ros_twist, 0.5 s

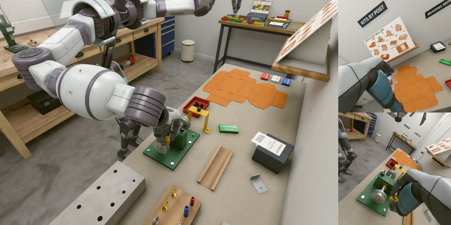R 673 -584 161, 1 0 -100, 15 99 0, 16, tips 22 39 153, 33 76 155, 9 75 155. L 659 164 461, 0 0 -100, -100 0 0, 119, tips 22 14 152, 30 -130 154, 6 -130 154. Base. Camera 876 -1007 656, -32 71 -63, 91 42 0

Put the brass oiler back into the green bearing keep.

right_twist: {linear: {x: -0.032, y: 0.152, z: 0.043}, angular: {x: 0.02, y: -0.01, z: -0.01}}
right_gripper: {position: 0.002}
right_thumb: {thumb_x: 0.000, thumb_y: 0.000, thumb_z: 0.000}
right_index: {index_x: 0.000, index_y: 0.000, index_z: 0.000}
right_middle: {middle_x: 0.000, middle_y: 0.000, middle_z: 0.000}
left_twist: {linear: {x: 0.000, y: 0.000, z: 0.000}, angular: {x: 0.00, y: 0.00, z: 0.00}}
left_gripper: {position: 0.119}
left_thumb: {thumb_x: 0.000, thumb_y: 0.000, thumb_z: 0.000}
left_index: {index_x: 0.000, index_y: 0.000, index_z: 0.000}
left_middle: {middle_x: 0.000, middle_y: 0.000, middle_z: 0.000}
cmd_vel: {linear: {x: 0.000, y: 0.000}, angular: {z: 0.000}}
